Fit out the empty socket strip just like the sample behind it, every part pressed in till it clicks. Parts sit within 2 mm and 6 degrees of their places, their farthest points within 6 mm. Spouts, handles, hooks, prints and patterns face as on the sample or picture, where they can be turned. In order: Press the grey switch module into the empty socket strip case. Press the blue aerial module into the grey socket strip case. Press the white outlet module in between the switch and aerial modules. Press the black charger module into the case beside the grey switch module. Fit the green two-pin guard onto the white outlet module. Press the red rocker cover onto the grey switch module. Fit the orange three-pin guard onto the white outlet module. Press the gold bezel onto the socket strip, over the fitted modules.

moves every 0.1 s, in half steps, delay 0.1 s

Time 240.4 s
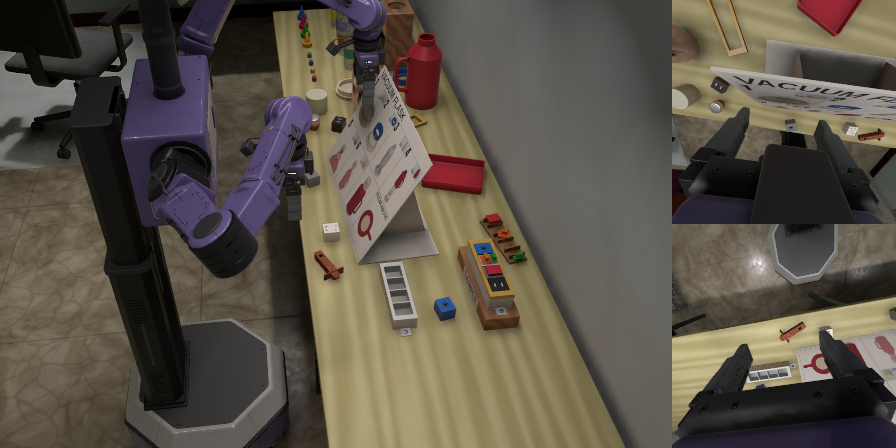C542 R477739536500600500488500599094e454693456 L519736643500600500512500401094e441654662

hold
R500494500 L500494500
R500480500e500482500 L500480500e500482500
R500462500e500464500 L500462500e500464500
R500444500e500448500 L500444500e498448499
R498438499e500442500 L498438499e498444499
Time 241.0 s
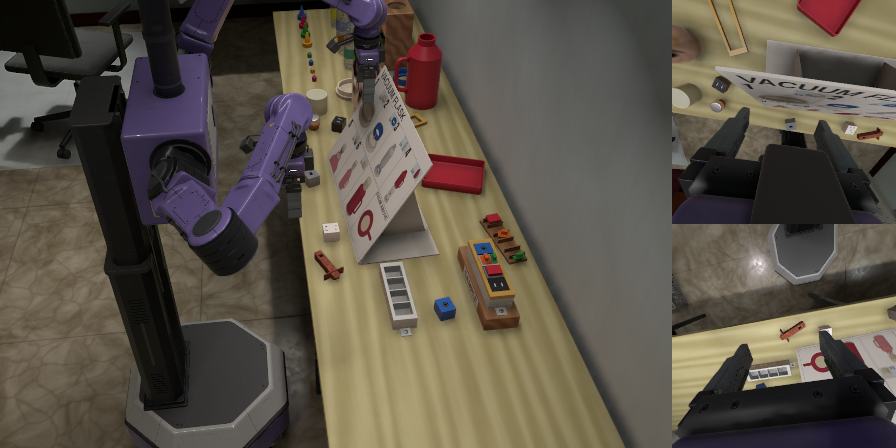C542 R477737536500600500488500599094e454691456 L519733643500600500512500401094e441652661

R500436500e499442502 L498436499e498442499
R500442500e500442500 L500442500e500444500
R500454500e500446500 L500454500e502446501
Re501464498 L500472500e503462502
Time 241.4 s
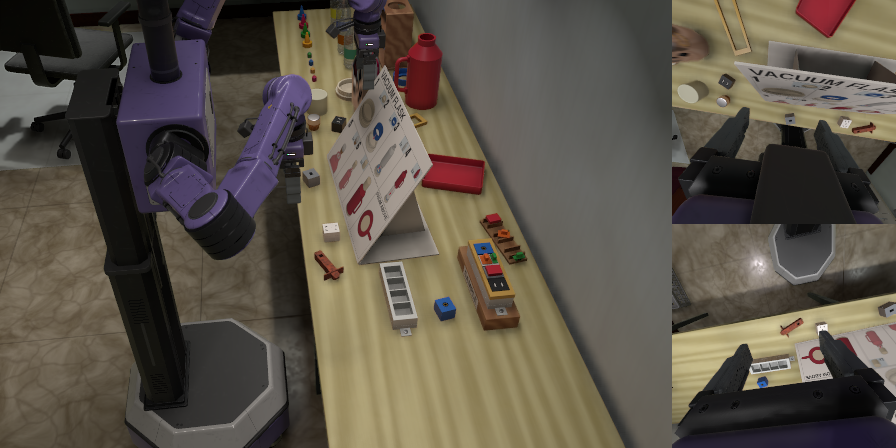C542 R477727536500600500488500599094e454682456 L519723643500600500512500401094e441643661

R500488500
hold
hold
hold
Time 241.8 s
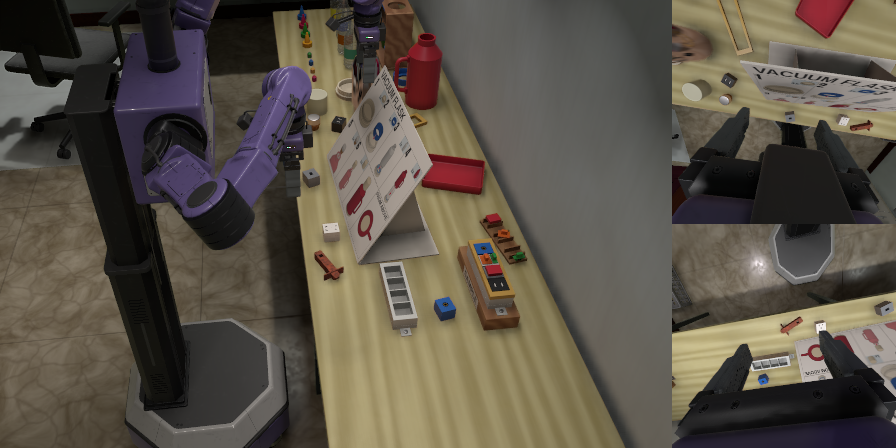C542 R477723536500600500488500599094e454677456 L519719643500600500512500401094e442638662

R502510520500506500460
R502524543500516500460
R506544576500528500461
R508558598500538500500
